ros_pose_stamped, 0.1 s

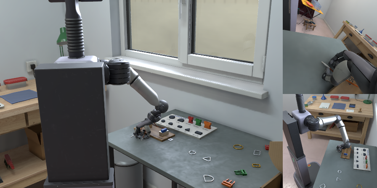R 300 -260 -3, -25 6 -97, 25 97 0, 6, tips 15 26 90, 15 52 91, 6 36 62, -8 34 55. Base. Camera -1234 -214 742, 95 -3 -31, -4 -100 -2
pose: {position: {x: 0.3001, y: -0.2598, z: -0.0029}, orientation: {x: -0.124, y: -0.984, z: -0.014, w: 0.128}}
gripper: {position: 0.0056}
thumb: {thumb_x: 0.0146, thumb_y: 0.0261, thumb_z: 0.0901}
index: {index_x: 0.0148, index_y: 0.0523, index_z: 0.0913}
middle: {middle_x: 0.0055, middle_y: 0.0364, middle_z: 0.0622}
ring: {ring_x: -0.0083, ring_y: 0.0338, ring_z: 0.0552}
base: {forward: 0.0000, left: 0.0000, turn_left: 0.000}

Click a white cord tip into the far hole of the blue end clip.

pose: {position: {x: 0.2994, y: -0.2595, z: -0.0052}, orientation: {x: -0.124, y: -0.984, z: -0.014, w: 0.129}}
gripper: {position: 0.0014}
thumb: {thumb_x: 0.0144, thumb_y: 0.0286, thumb_z: 0.0908}
index: {index_x: 0.0154, index_y: 0.0480, index_z: 0.0918}
middle: {middle_x: 0.0047, middle_y: 0.0364, middle_z: 0.0617}
ring: {ring_x: -0.0083, ring_y: 0.0340, ring_z: 0.0545}
base: {forward: 0.0000, left: 0.0003, turn_left: 0.000}
